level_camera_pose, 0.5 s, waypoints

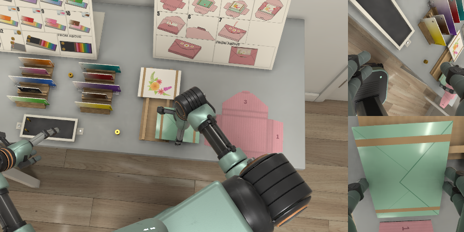R 22 1282 374, -12 99 3, 9 -2 100, 108, tips 0 -63 145, 12 62 147, -12 62 147. L -377 1171 280, 37 81 45, 65 -58 50, 101, tips 0 60 145, 12 -58 147, -12 -58 147. Base. Camera 1308, 0 95 30, 100 0 0
R505820343488599503509498600108t500500500i500500500m500500500 L406793320537581545565442550101t500500500i500500500m500500500 B500500500

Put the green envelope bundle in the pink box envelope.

R548817338500600502510498600093t500504501i500497500m500496501 L406793320538581545565442550101i500501500m500501500
